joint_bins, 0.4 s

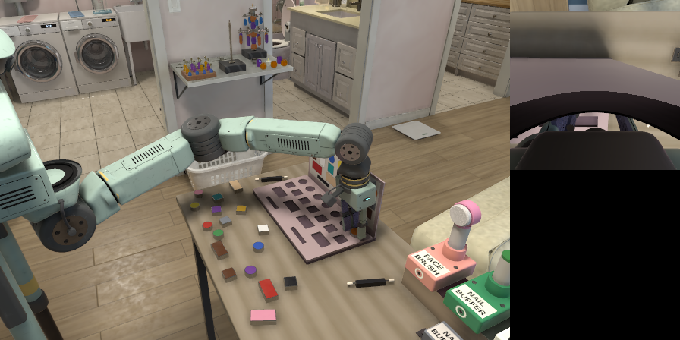R joints -6 103 90 67 85 89 131, 814 -309 880, 15 -3 -99, -23 -97 0, 30. Torso joints 587. Base. Camera 202 -755 1492, 49 70 -52, 81 -59 -3

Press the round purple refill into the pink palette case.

128 129 127 126 127 130 128 87 129 128 128 128
